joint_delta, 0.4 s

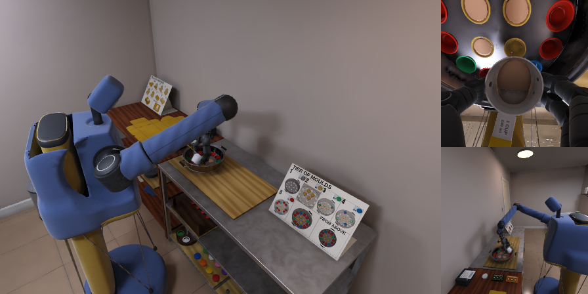R joints 114 3 -114 100 -67 38 -99, 608 132 99, -31 -7 -95, 23 -97 0, 71, tips 0 -49 177, 15 45 178, -15 43 178. Torso joints 585. Base. Camera 60 -1252 1093, 39 76 -52, 90 -44 2

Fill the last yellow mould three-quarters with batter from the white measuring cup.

R493487488466488545469485t500510499i500492499m500493499 B500500500
